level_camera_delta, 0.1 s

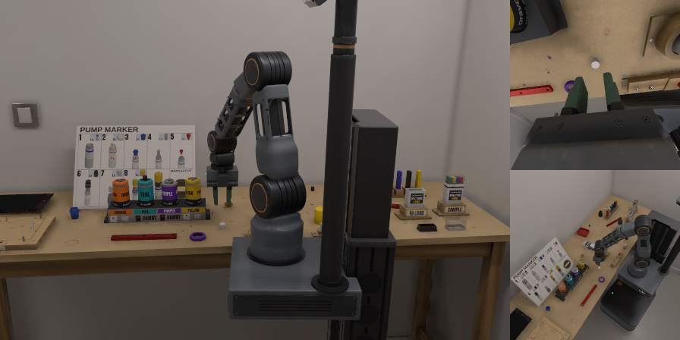R -97 552 1507, 0 100 -1, 99 1 12, 29. Base. Camera 647, 0 29 96, 100 -1 0

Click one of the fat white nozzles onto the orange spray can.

R501522500500500500500 B500500500
